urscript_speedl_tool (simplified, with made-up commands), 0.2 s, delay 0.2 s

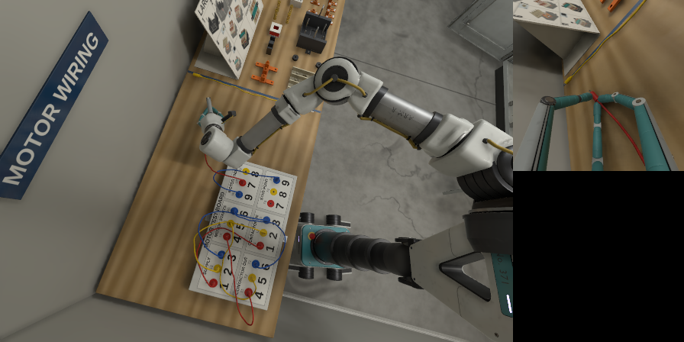R -87 836 461, -14 64 76, 12 77 -63, 10, tips 0 -20 200, 8 1 197, -7 1 197. Base. Camera 847, 11 96 24, 99 -12 0

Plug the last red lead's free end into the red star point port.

speedl(in_tool([0.028, -0.121, -0.182, -0.27, 0.04, 0.01]), a=5)
rq_move(240)
set_thumb([0.000, 0.000, 0.000])
set_index([0.000, 0.000, 0.000])
set_middle([0.000, 0.000, 0.000])
set_base([0.000, 0.000, 0.00])
